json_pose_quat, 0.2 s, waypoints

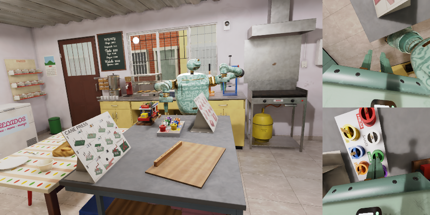R 657 -389 1022, 19 -7 -98, -35 -94 0, 1. L 423 220 1133, 1 -1 -100, -84 -54 -1, 24. Base. Camera 2279 -576 1413, -97 9 -21, 10 99 -7
{"right": {"position": [0.657, -0.389, 1.022], "rotation": [0.017, 0.979, -0.178, 0.102], "gripper": 0.001}, "left": {"position": [0.423, 0.220, 1.133], "rotation": [0.000, 0.877, -0.481, 0.008], "gripper": 0.024}, "base": [0.000, 0.000, 0.000]}

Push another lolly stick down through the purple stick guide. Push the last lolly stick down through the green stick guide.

{"right": {"position": [0.657, -0.390, 0.988], "rotation": [0.017, 0.979, -0.177, 0.099], "gripper": 0.000}, "left": {"position": [0.425, 0.220, 1.133], "rotation": [0.002, 0.875, -0.484, 0.005]}, "base": [0.000, 0.000, 0.001]}
